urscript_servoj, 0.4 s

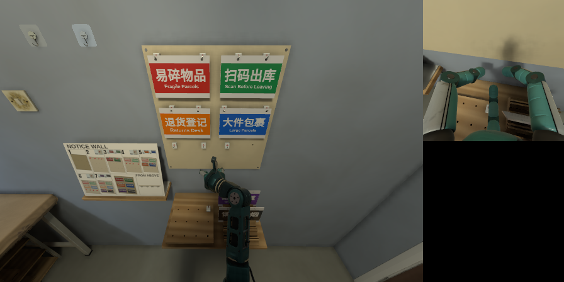R joints -79 24 108 56 -69 96, 69 585 207, -10 82 -56, 88 -19 -43, 37, tips 0 -27 152, 23 14 152, -23 13 152. Torso joints 594. Base. Head 86 33. Camera 36 89 734, 6 84 -54, 100 -7 0
servoj([-1.3806, 0.4211, 1.8894, 0.9698, -1.2097, 1.6829])
rq_move(191)
set_thumb([0.000, -0.027, 0.152])
set_index([0.023, 0.014, 0.152])
set_middle([-0.023, 0.013, 0.152])
set_torso([0.594])
set_base([0.000, 0.000, 0.0000])
set_head([1.5010, 0.5761])

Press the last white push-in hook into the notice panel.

servoj([-1.4295, 0.4873, 1.7546, 0.8831, -1.3334, 1.8150])
rq_move(192)
set_thumb([0.000, -0.026, 0.152])
set_index([0.024, 0.013, 0.152])
set_base([0.000, 0.000, 0.0002])
